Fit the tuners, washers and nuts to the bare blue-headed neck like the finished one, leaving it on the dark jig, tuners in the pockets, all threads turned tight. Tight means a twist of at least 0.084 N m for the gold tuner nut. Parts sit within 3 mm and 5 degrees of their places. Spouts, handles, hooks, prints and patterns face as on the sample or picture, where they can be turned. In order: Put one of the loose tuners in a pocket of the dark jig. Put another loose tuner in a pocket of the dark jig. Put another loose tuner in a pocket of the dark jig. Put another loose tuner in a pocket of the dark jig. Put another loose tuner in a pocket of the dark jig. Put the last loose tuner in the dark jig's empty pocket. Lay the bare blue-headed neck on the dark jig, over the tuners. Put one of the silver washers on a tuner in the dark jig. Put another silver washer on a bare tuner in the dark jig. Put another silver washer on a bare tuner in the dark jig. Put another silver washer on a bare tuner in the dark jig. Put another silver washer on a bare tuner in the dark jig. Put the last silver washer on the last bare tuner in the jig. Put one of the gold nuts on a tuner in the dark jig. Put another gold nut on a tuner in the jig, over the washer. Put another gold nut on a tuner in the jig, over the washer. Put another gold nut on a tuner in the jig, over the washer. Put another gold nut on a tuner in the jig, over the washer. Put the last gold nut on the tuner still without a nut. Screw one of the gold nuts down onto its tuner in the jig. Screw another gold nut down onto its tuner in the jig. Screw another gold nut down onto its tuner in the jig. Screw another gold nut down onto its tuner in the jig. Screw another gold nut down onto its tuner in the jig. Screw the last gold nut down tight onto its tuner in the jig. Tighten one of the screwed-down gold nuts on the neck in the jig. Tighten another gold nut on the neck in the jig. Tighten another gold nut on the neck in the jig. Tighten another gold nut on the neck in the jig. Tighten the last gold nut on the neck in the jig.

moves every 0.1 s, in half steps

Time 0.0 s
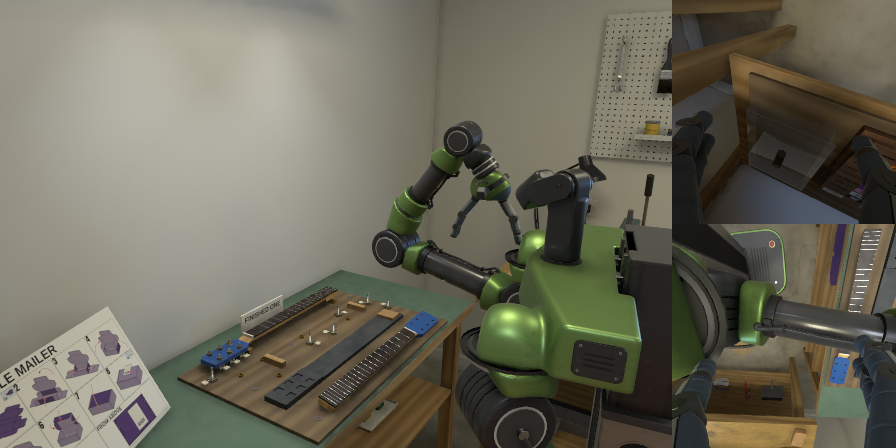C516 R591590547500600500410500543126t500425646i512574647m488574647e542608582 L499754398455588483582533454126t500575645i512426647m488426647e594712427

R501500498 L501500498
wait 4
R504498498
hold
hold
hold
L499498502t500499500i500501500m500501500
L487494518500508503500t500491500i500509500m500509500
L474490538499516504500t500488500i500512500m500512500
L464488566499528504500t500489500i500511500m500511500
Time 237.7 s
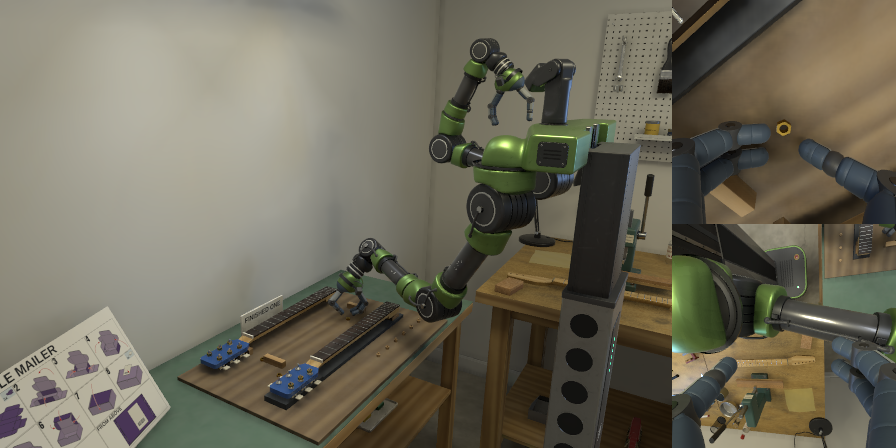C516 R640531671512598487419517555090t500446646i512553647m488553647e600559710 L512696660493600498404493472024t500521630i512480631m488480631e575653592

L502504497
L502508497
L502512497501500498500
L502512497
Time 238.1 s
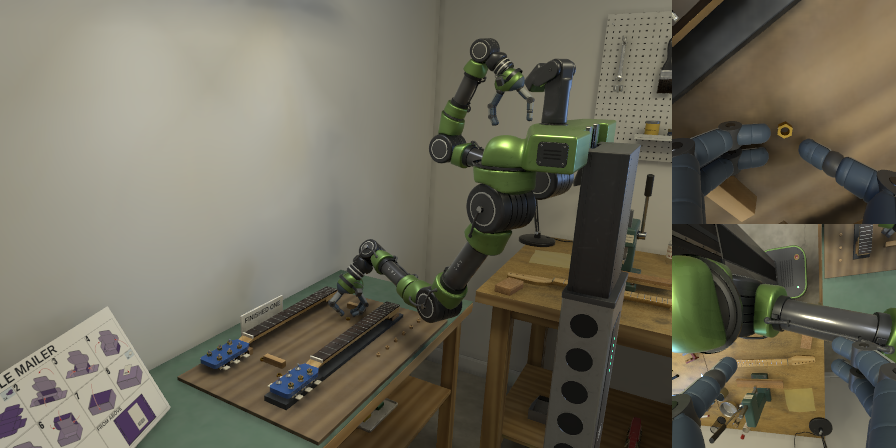C516 R640531671512598487419517555090t500446646i512553647m488553647e600559710 L512697660494600498404493472024t500521630i512480631m488480631e575653592

L501514496
L501514496
L500514497
L501512498
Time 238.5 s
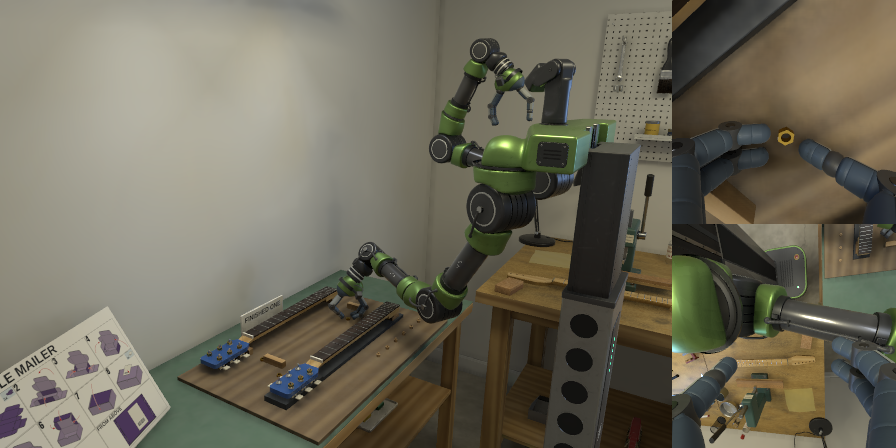C516 R640531671512598487419517555090t500446646i512553647m488553647e600559710 L512700660494600498404494472024t500521630i512480631m488480631e575654591

hold
L501498498
L500498497
Li500499501
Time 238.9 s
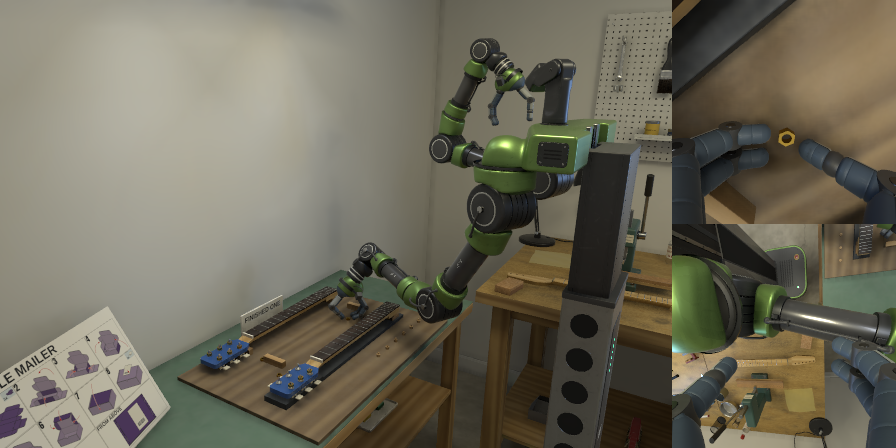C516 R640531671512598487419517555090t500446646i512553647m488553647e600559710 L512700660494600498404494472023t500521630i512481630m488480630e575654591

hold
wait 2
Lt500498500i500501500m500501500
Lt500495500i500505500m500505500
Lt500495500
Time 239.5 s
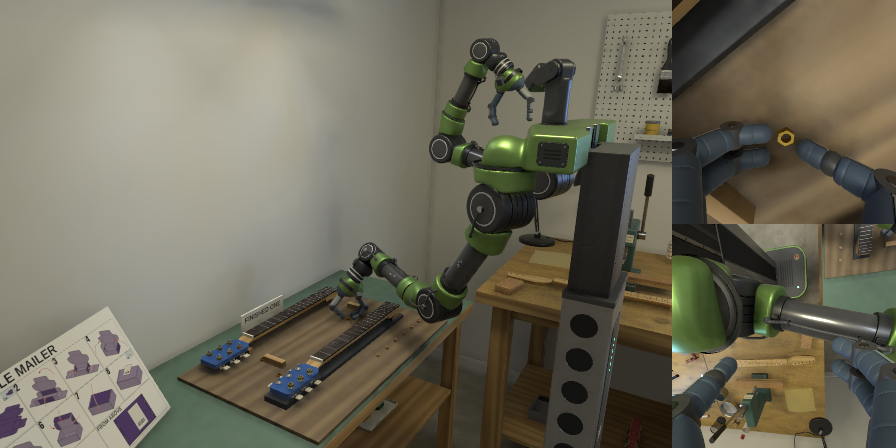C516 R640531671512598487419517555090t500446646i512553647m488553647e600559710 L512700660494600498404494472018t500518630i512483631m488482630e575654591

Lt500495500i500505500m500505500
Lt500495500i500505500m500505500
Lt500495500i500505500m500505500
Lt500495500i500505500m500505500
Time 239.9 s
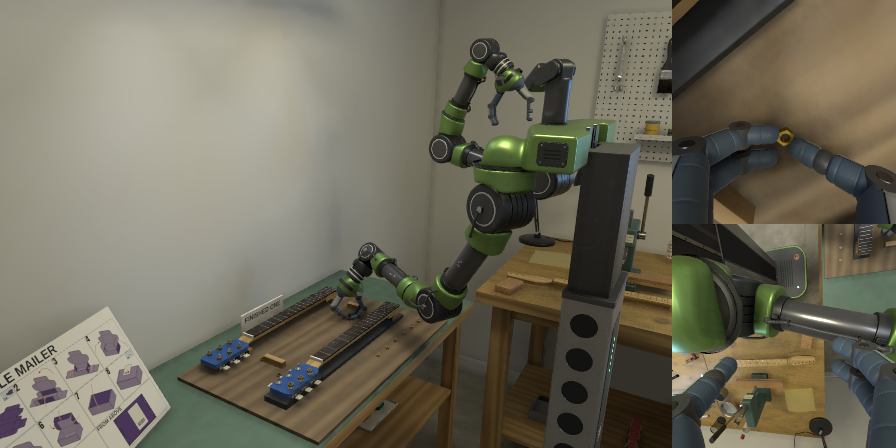C516 R640531671512598487419517555090t500446646i512553647m488553647e600559710 L512700660494600498404494472007t500512630i512488631m488488631e575654591

Lt500500499i500500499m500505500
Lt500501500i500499500m500505500
Lm500505500
Lt500499500i500501500m500500499
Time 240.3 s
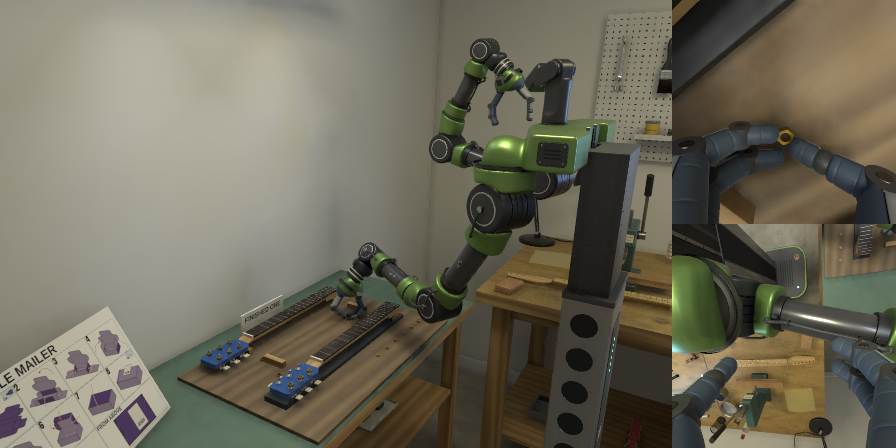C516 R640531671512598487419517555090t500446646i512553647m488553647e600559710 L512700660494600498404494472005t500513630i512487631m488494631e575654591

Lt500497498i500502499m500500499
Lm500499499
Lt500498499i500502499
hold
hold
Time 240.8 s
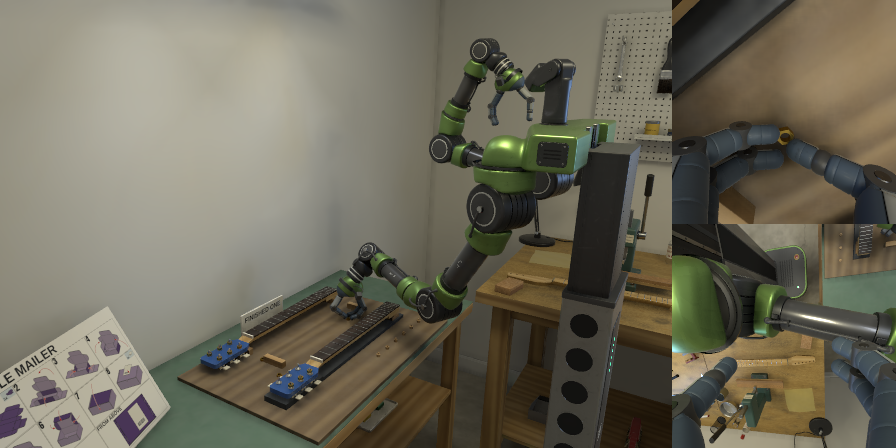C516 R640531671512598487419517555090t500446646i512553647m488553647e600559710 L512700660494600498404494472003t500511628i512488631m488493629e575654591

L501492498
L501484498
L501476498i500502499
L499470492
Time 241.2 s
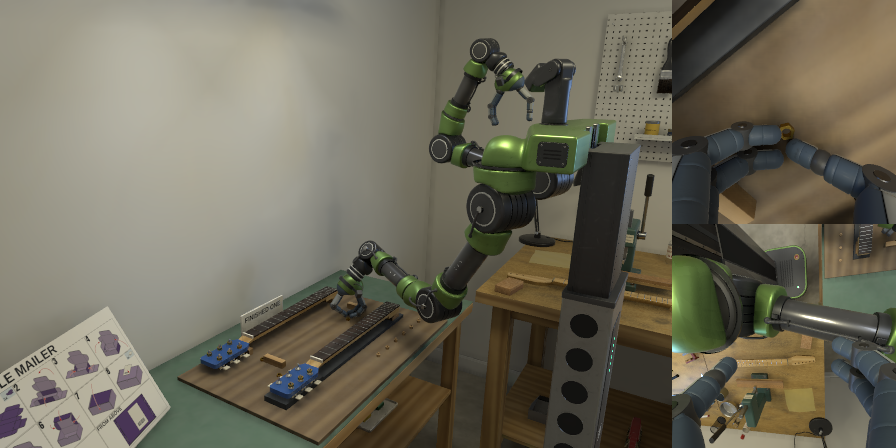C516 R640531671512598487419517555090t500446646i512553647m488553647e600559710 L512697660494600498404494472002t500510628i512489630m488493629e575654592

L489470467t500499500i500501500
L477476436t500496501i500504501m500503501
L477484436
Lt500496501i500504501
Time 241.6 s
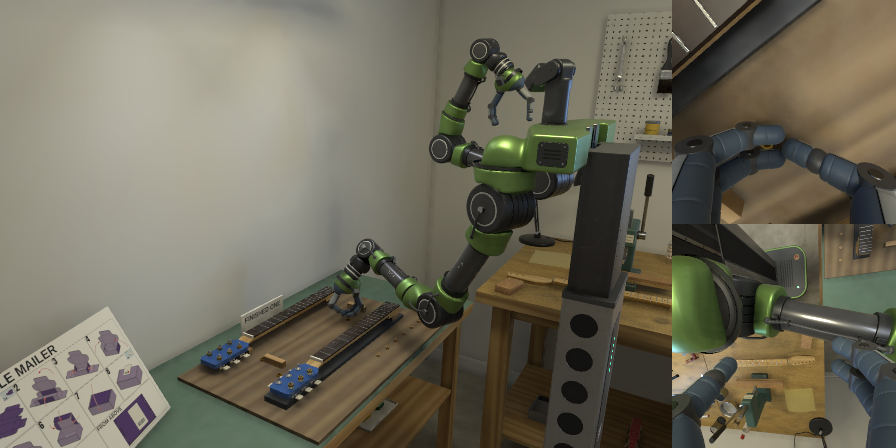C516 R640531671512598487419517555090t500446646i512553647m488553647e600559710 L509694653494600498404494472000t500507629i512492631m488495630e575656588

L494496478t500499500i500501500m500501500
Lt500497499i500502499m500502499
Lt500497497i500503498m500503498
Lt500497498
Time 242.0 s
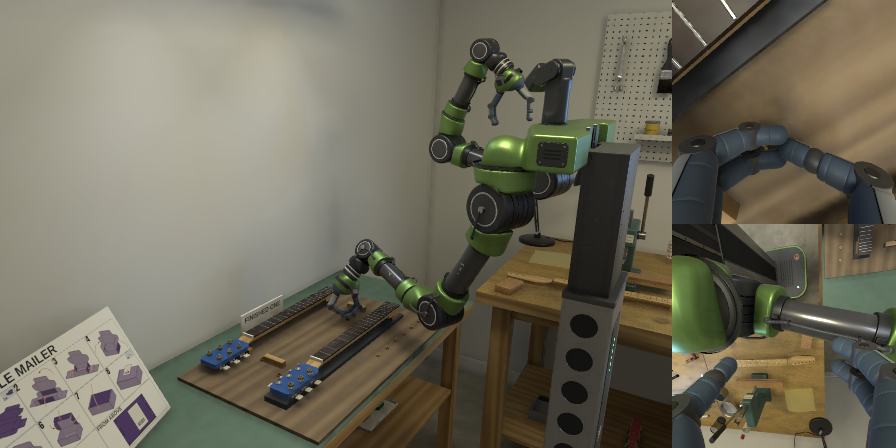C516 R640531671512598487419517555090t500446646i512553647m488553647e600559710 L509694652494600498404494472000t500505628i512495630m488496630e575656586

L501498498t500499500i500501500m500502500
Lt500499500
L506498512500508500500t500502500i500498500m500499500
L515496531502518501500t500508500i500492500m500492500
L520502544502526501500t500514500i500487500m500490499
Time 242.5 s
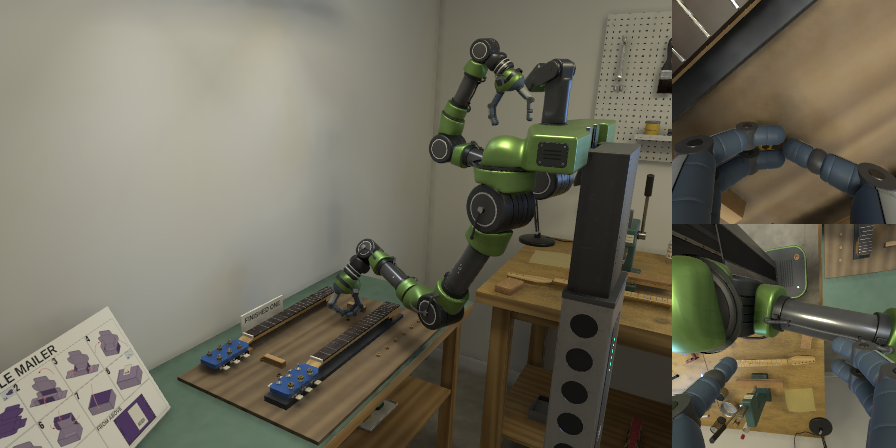C516 R640531671512598487419517555090t500446646i512553647m488553647e600559710 L510694654494600498403493477001t500510629i512490630m488492630e576656587

L520510547502528501500t500513500i500488500m500486500
L514514535502524501500t500509500
hold
L505504506
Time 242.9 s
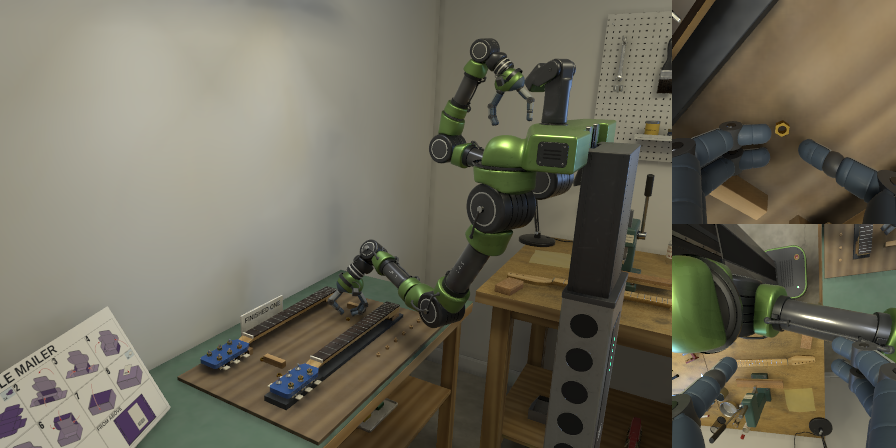C516 R640531671512598487419517555090t500446646i512553647m488553647e600559710 L512696660493600500401493489023t500521629i512481630m488481630e577656588

L503500500500502500500
hold
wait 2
L501502498
L501506498
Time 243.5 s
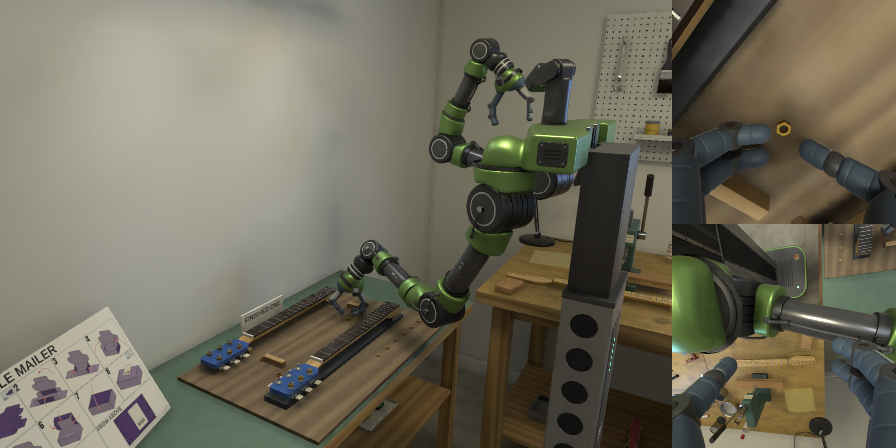C516 R640531671512598487419517555090t500446646i512553647m488553647e600559710 L512696660493600499401493489024t500521629i512481630m488480630e577656588

L501508498
L501510498
L502510497
L502512497
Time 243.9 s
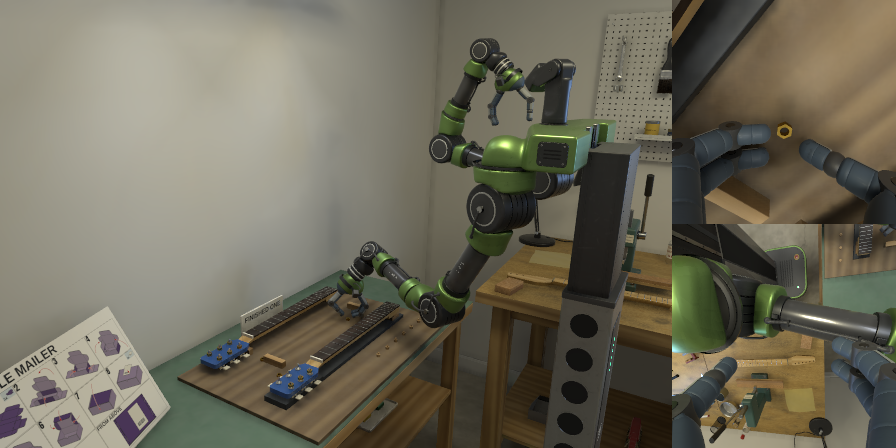C516 R640531671512598487419517555090t500446646i512553647m488553647e600559710 L512697660493600499401493489024t500521629i512481630m488480630e577656588

L500510497
L500510497
L500510497
L501510498
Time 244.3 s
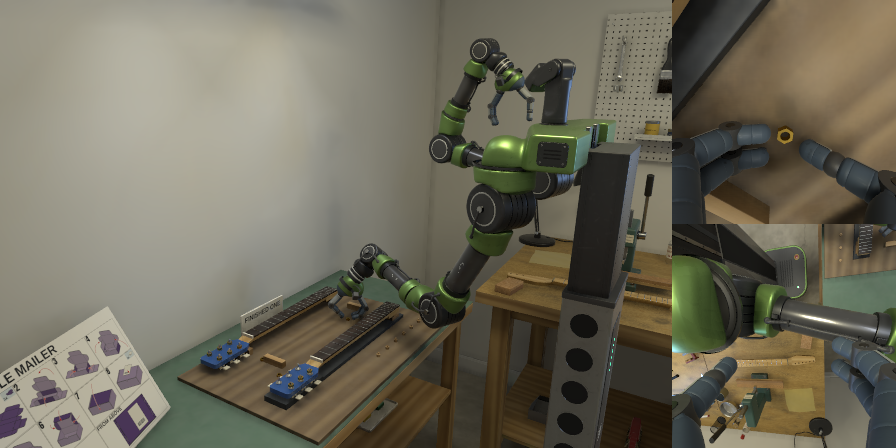C516 R640531671512598487419517555090t500446646i512553647m488553647e600559710 L512699660493600499401493489024t500521629i512481630m488480630e577656588

L501508498
L501506498
L500498497i500499501m500499501
hold
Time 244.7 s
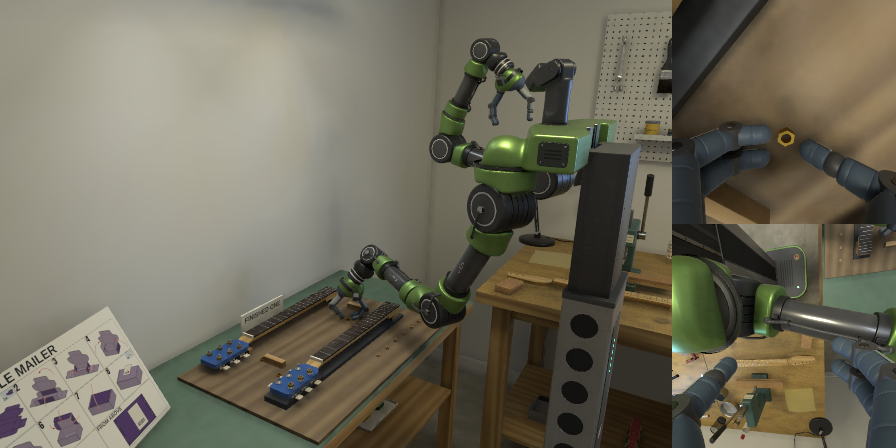C516 R640531671512598487419517555090t500446646i512553647m488553647e600559710 L512700660493600500401493489023t500521629i512481630m488481630e577656588

hold
Li500499501m500499501
Li500499501
hold
Lt500496500i500505500m500505500
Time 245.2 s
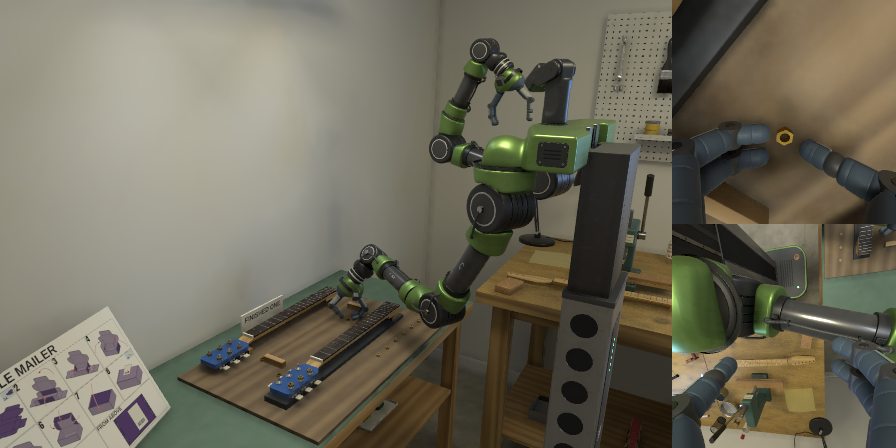C516 R640531671512598487419517555090t500446646i512553647m488553647e600559710 L512700660493600499401493489024t500521629i512480631m488480631e577656588

hold
Lt500496500i500505500m500505500
Lt500496500i500505500m500505500
Lt500496500i500505500m500505500
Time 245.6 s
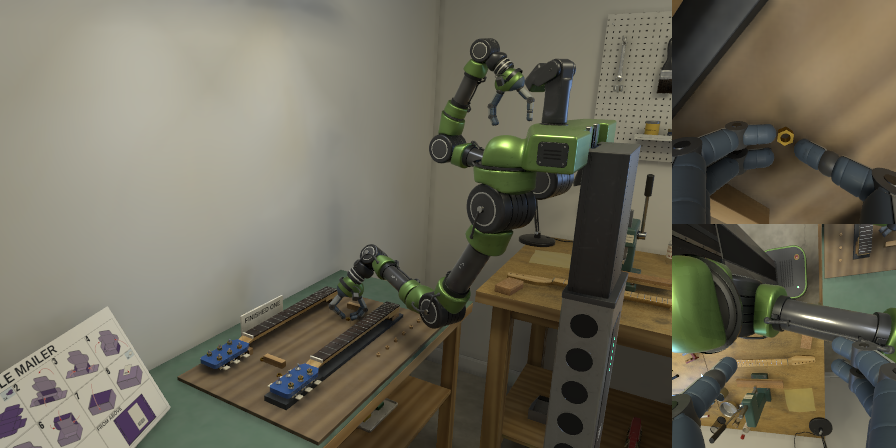C516 R640531671512598487419517555090t500446646i512553647m488553647e600559710 L512700660493600499401493489014t500517629i512485631m488485631e577656588

Lt500496500i500505500m500505500
Lt500496500i500505500m500505500
Lt500498500i500502500m500505500
Lt500501500i500499500m500505500
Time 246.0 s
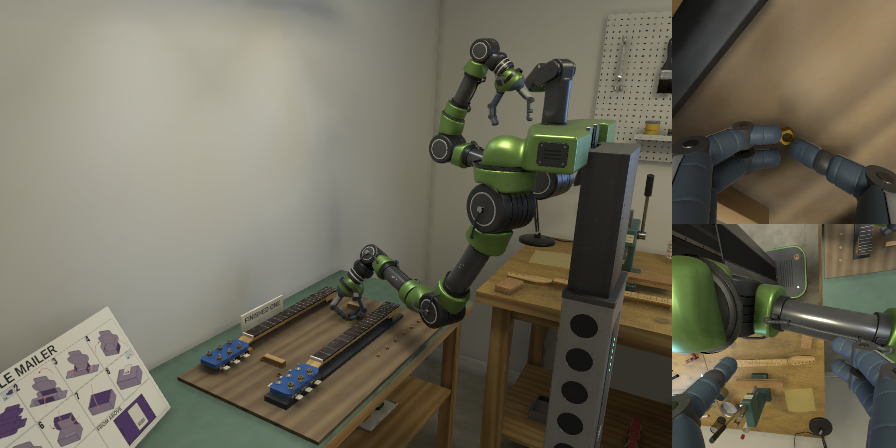C516 R640531671512598487419517555090t500446646i512553647m488553647e600559710 L512700660493600499401493489005t500513629i512489631m488491631e577656588

Lt500499500i500501500m500500499
Lt500497499i500503499m500500499
Lt500496498i500504498m500500499
hold
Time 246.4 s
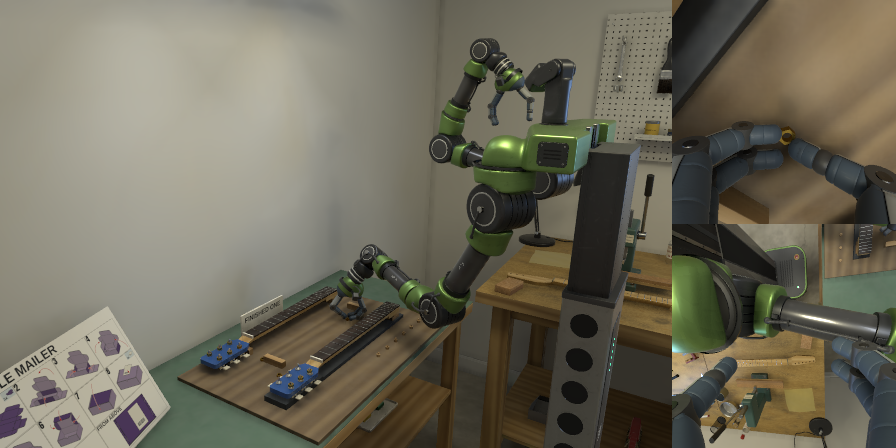C516 R640531671512598487419517555090t500446646i512553647m488553647e600559710 L512700660493600499401493489004t500512629i512489631m488493630e577656588

hold
L501492498m500501500
L501486498
L501476498
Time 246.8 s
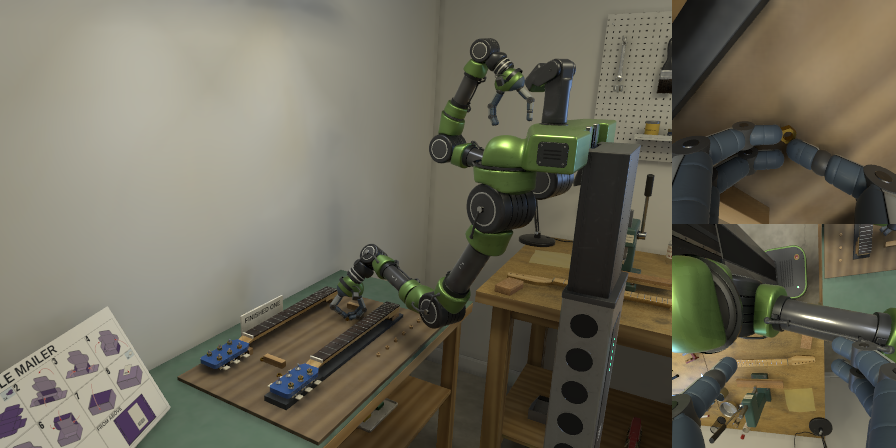C516 R640531671512598487419517555090t500446646i512553647m488553647e600559710 L512699660493600499401493489002t500511628i512490630m488494630e577656588

L499470492i500503499
L489470467t500498499
L477474433500498500500
L460476392
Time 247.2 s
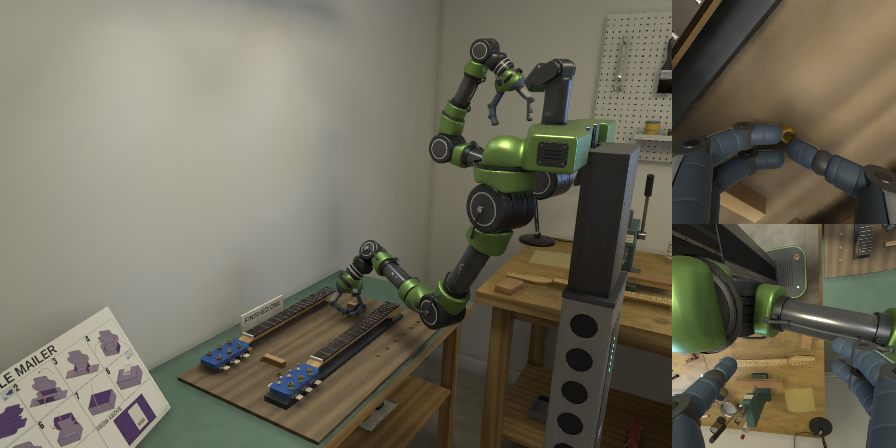C516 R640531672512598487419517555090t500446646i512553647m488553647e600559710 L511695657493600499401493489002t500511628i512490631m488494630e577657586

L448476358500496500500
L441474337500496500500
L439474329500496500500
L438472328500494500500
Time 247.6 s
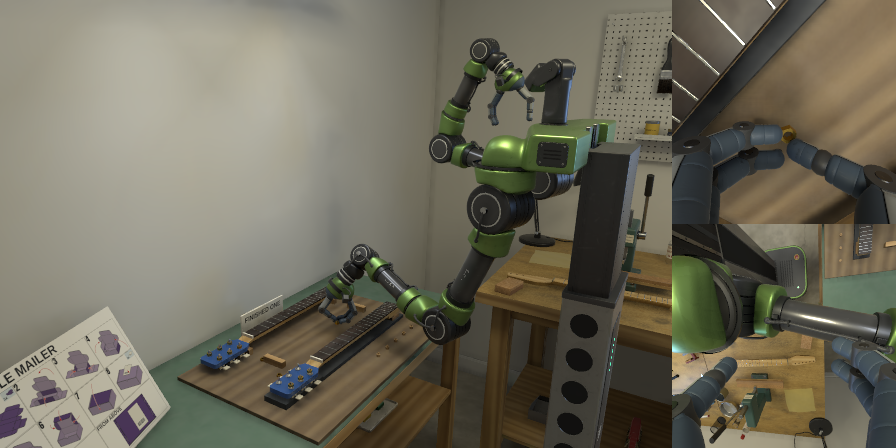C516 R640531671512598487419517555090t500446646i512553647m488553647e600559710 L502691634493600500401493487002t500511628i512490631m488494630e578661574

L438472328
L438472328500494500500
L438472328499494502500
L439472326
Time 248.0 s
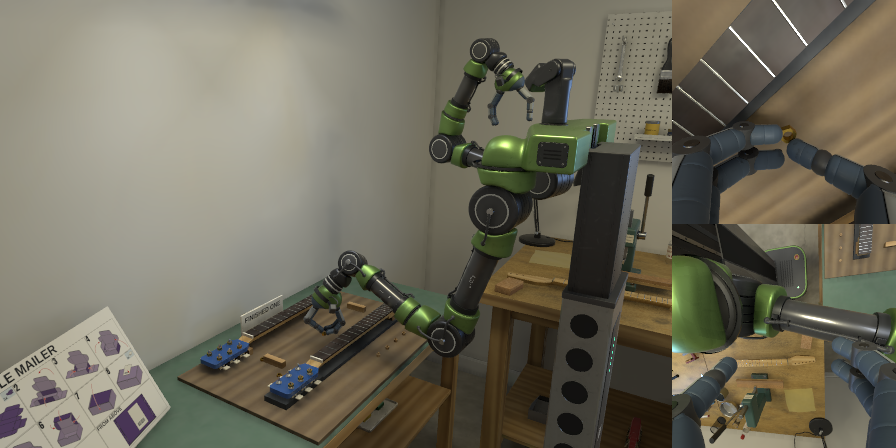C516 R640531671512598487419517555090t500446646i512553647m488553647e600559710 L492687607494600500401494484002t500511628i512490631m488494630e579664563

L438472328499494502500
L439474326
L438478333
L449488356499496502500
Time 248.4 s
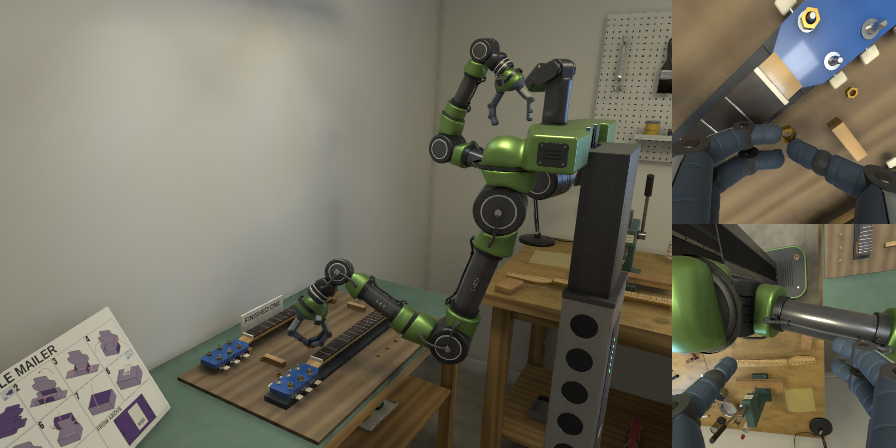C516 R640531671512598487419517555090t500446646i512553647m488553647e600559710 L482683580493600500402494482002t500511628i512490631m488494630e577664557

L461500387
L476506431
L489506465
hold
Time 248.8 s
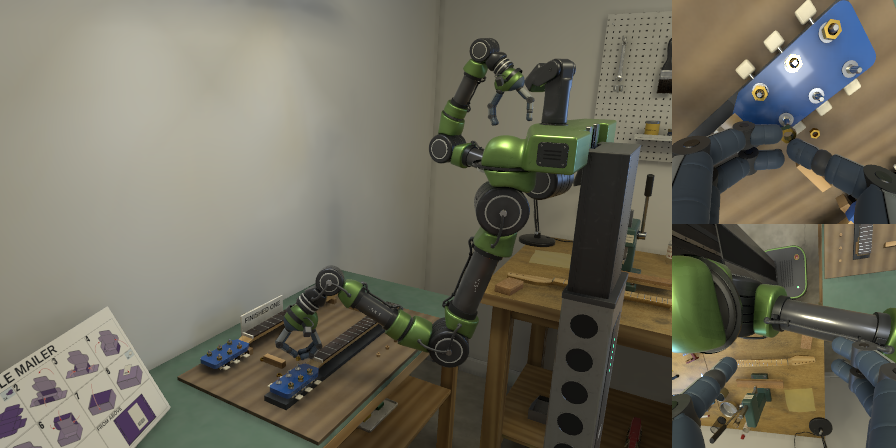C516 R640531671512598487419517555090t500446646i512553647m488553647e600559710 L477683566493600500402493481002t500511628i512490631m488494630e575664554

hold
hold
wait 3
L503498500
L504498501
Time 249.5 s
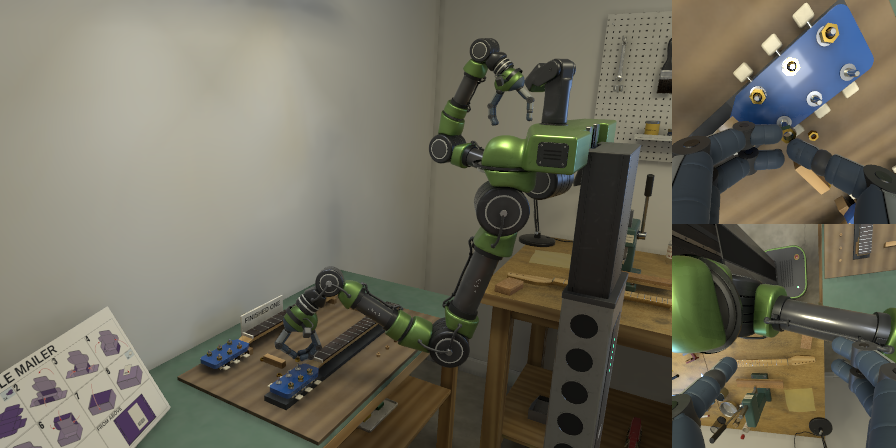C516 R640531671512598487419517555090t500446646i512553647m488553647e600559710 L477683566493600499402493481002t500511628i512490631m488494630e575664554

hold
hold
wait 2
L500500500
L500504500
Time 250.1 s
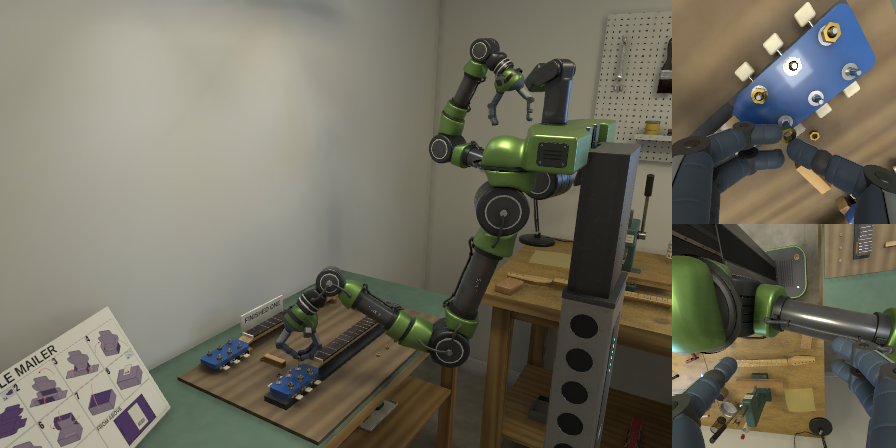C516 R640531671512598487419517555090t500446646i512553647m488553647e600559710 L477683566493600499402493481002t500511628i512490631m488494630e576664554

L499508502498500499500
L500510500
L500512500
L503512500
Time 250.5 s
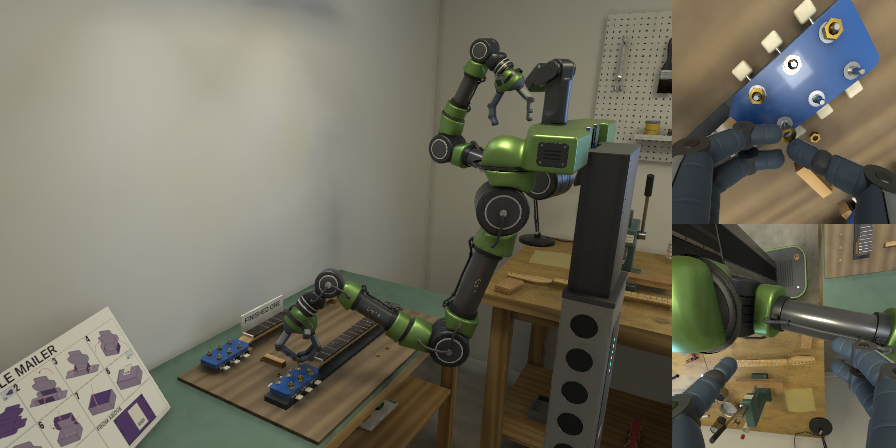C516 R640531671512598487419517555090t500446646i512553647m488553647e600559710 L476685566494600498402493481002t500511628i512490631m488494630e575664554

L503512500
L503512500
L501512498
L501512498
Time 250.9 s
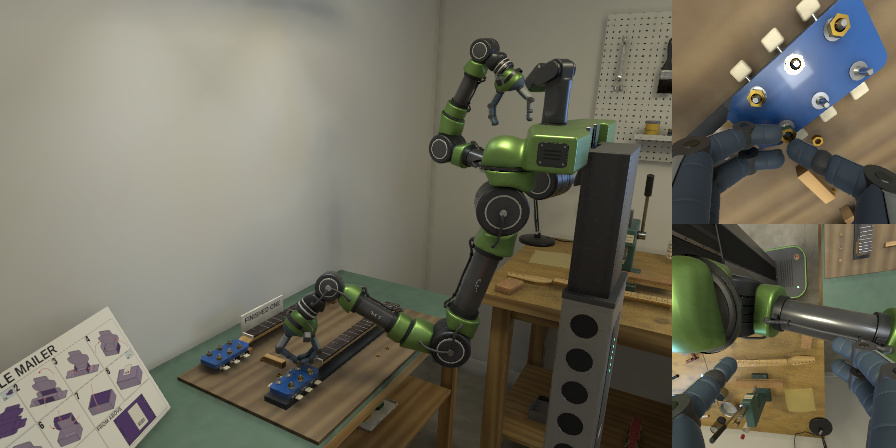C516 R640531671512598487419517555090t500446646i512553647m488553647e600559710 L477687566494600498402493481002t500511628i512490631m488494630e576664554

L501512498
L501512498
L501510498
hold
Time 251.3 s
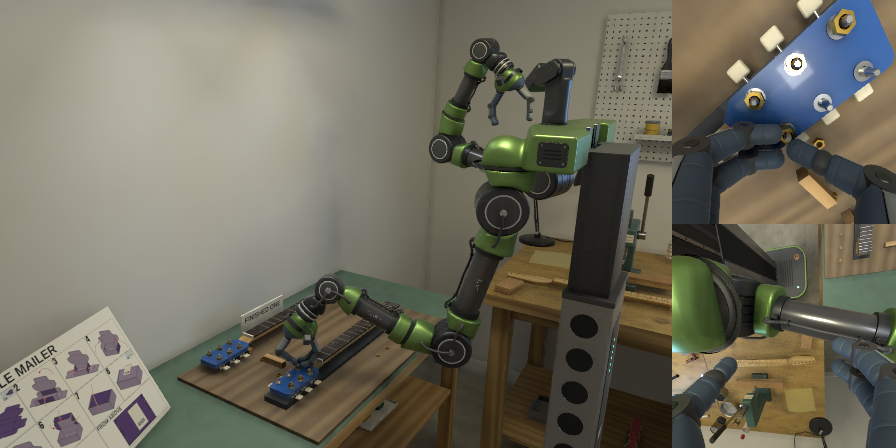C516 R640531671512598487419517555090t500446646i512553647m488553647e600559710 L477689566493600498402493481002t500511628i512490631m488494630e577664554

L501498498
hold
hold
hold
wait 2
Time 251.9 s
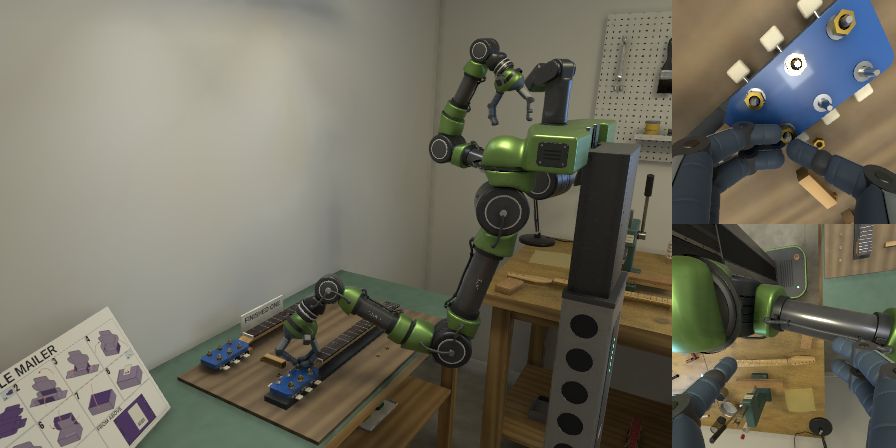C516 R640531671512598487419517555090t500446646i512553647m488553647e600559710 L477689566494600498402493481002t500511628i512490631m488494630e577664554

Li500502499
Lt500499500i500501500
Lt500501500i500499500m500499500
Lt500503500i500497500m500497500
Lt500504500i500496500m500496500
Lt500505500i500495500m500494500
Lt500503501m500493501
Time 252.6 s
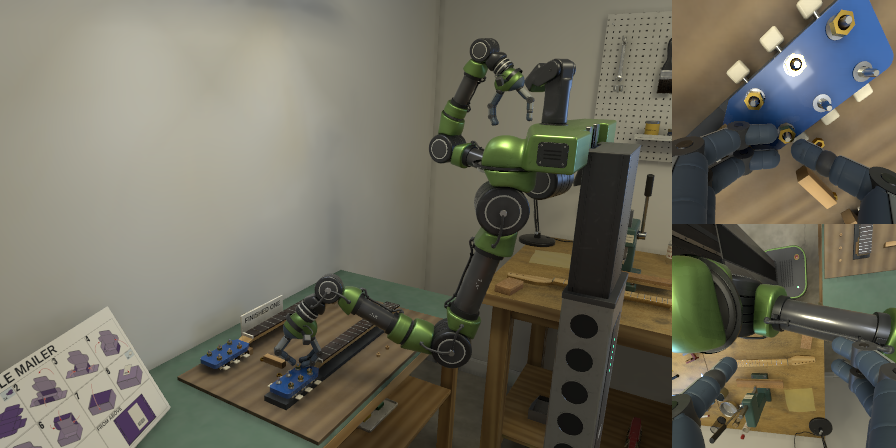C516 R640531671512598487419517555090t500446646i512553647m488553647e600559710 L477689566494600498402493481011t500515628i512485631m488489630e577664554

Lt500502501
L503496500
L503488500
L503478500m500499500
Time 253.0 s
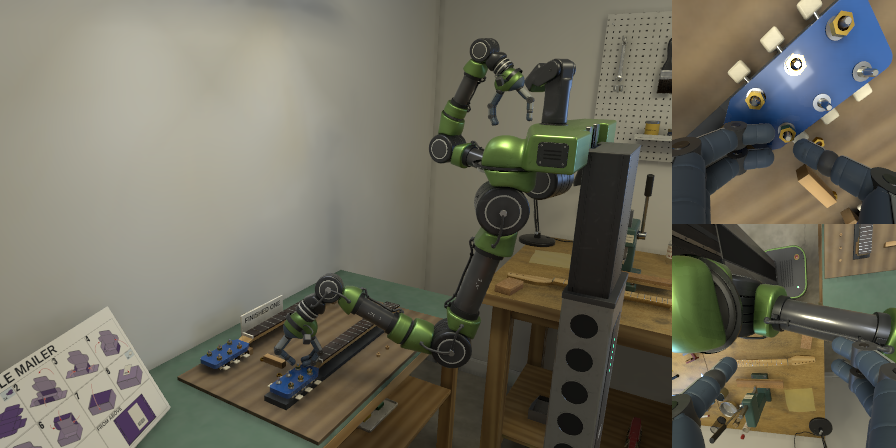C516 R640531671512598487419517555090t500446646i512553647m488553647e600559710 L477688566493600498402493481015t500516629i512484631m488485630e577664554

L503468500
L496468502500498500500t500505500i500496499m500495500
L476476509502490501500
L451496519502476501500i500497500
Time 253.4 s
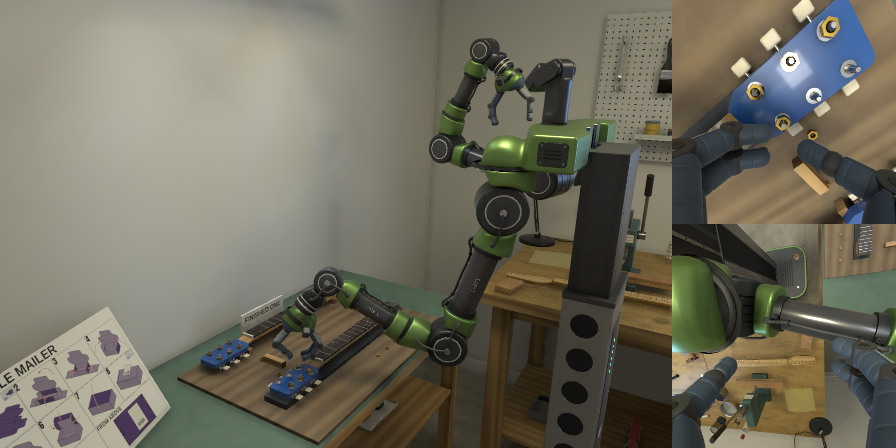C516 R640531671512598487419517555090t500446646i512553647m488553647e600559710 L475684567493600499403493478022t500520629i512481630m488481630e574664554

L426520527502460501500
L420542531500448500500
L438556524500452500500
L463556513499462502500
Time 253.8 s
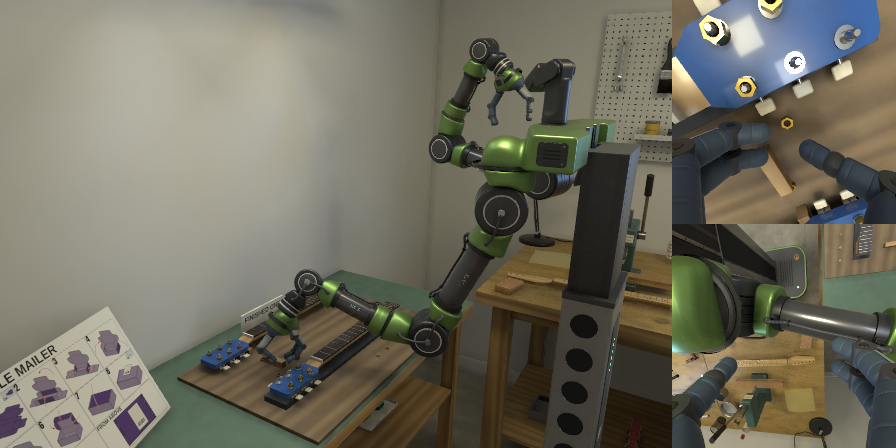C516 R640531671512598487419517555090t500446646i512553647m488553647e600559710 L463690571494600497411494455024t500521629i512480631m488480631e564660559

L486540505
hold
hold
hold
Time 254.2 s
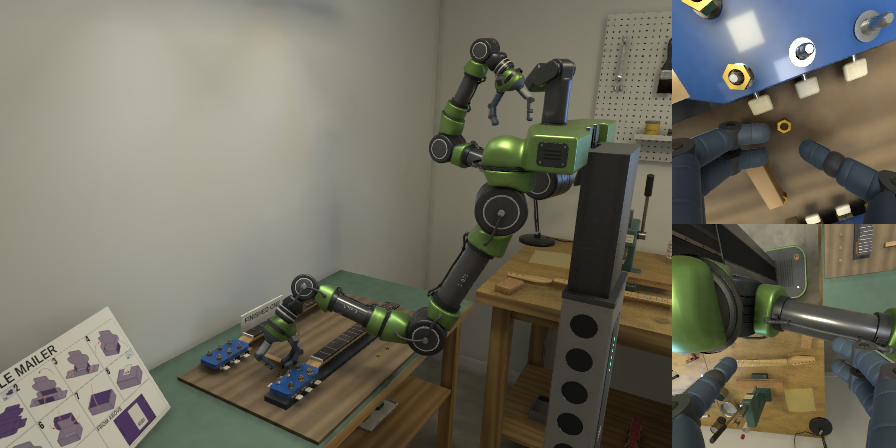C516 R640531671512598487419517555090t500446646i512553647m488553647e600559710 L462694571494600496414493449024t500521629i512480631m488480631e562659560

hold
hold
L501502498
L501506498501498498500
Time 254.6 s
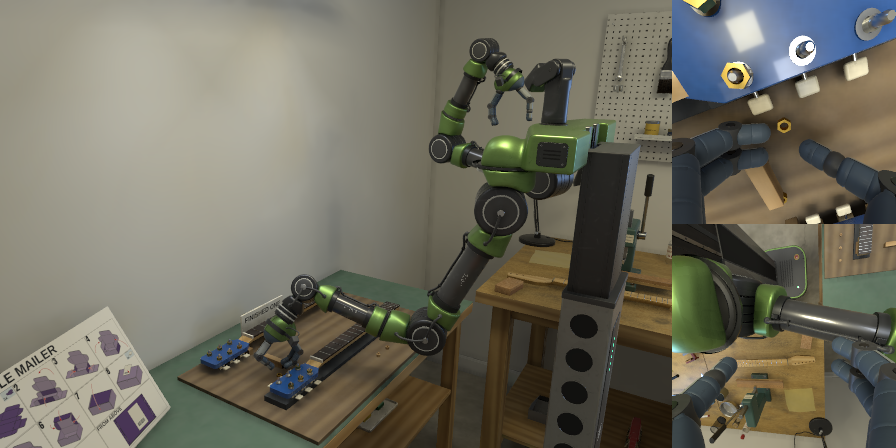C516 R640531671512598487419517555090t500446646i512553647m488553647e600559710 L462694572494600496414493449024t500521629i512480631m488480631e562659560

L501510498
L501512498
L501514498
L501514498
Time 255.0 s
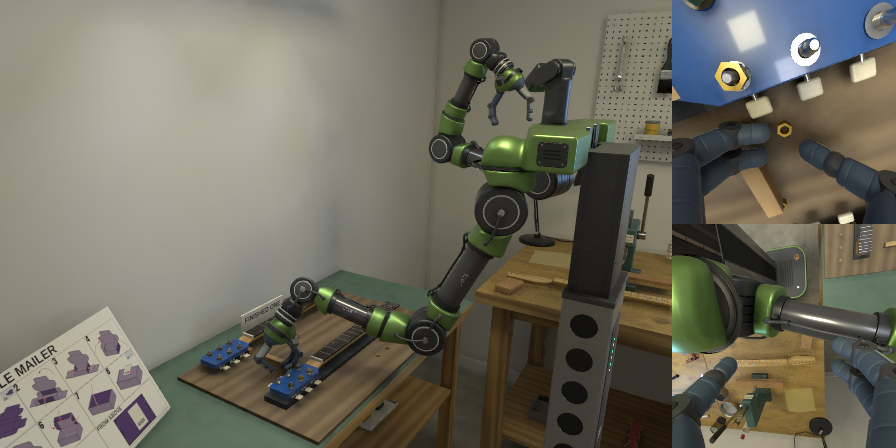C516 R640531671512598487419517555090t500446646i512553647m488553647e600559710 L462697571494600497415494448024t500521629i512480631m488480631e562659559

L503516500
L503514500
L503514500
L501514498
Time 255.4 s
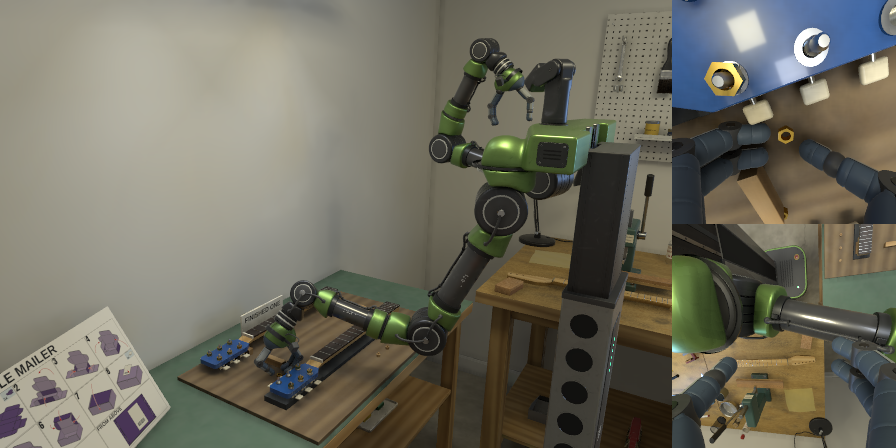C516 R640531671512598487419517555090t500446646i512553647m488553647e600559710 L462699571495600497415494448024t500521629i512480631m488480631e563659559

hold
L501506498
L501498498
hold
hold
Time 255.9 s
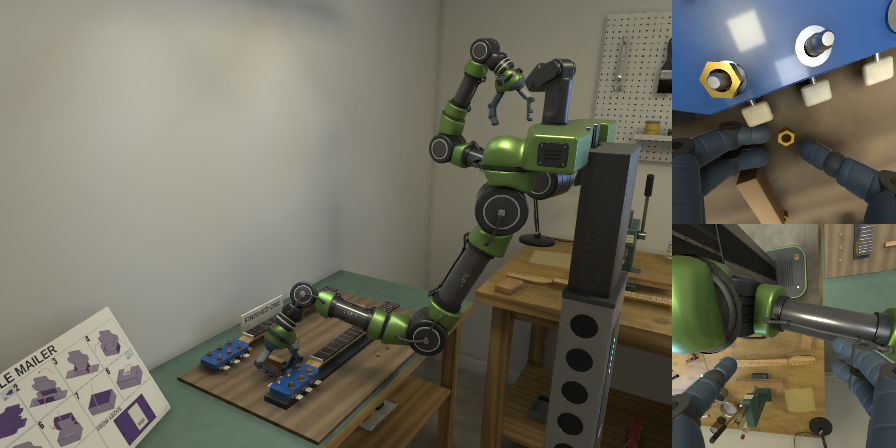C516 R640531671512598487419517555090t500446646i512553647m488553647e600559710 L462700571494600497415494448024t500521629i512480630m488480630e563659559

hold
hold
hold
Lt500496500i500505500m500505500
hold
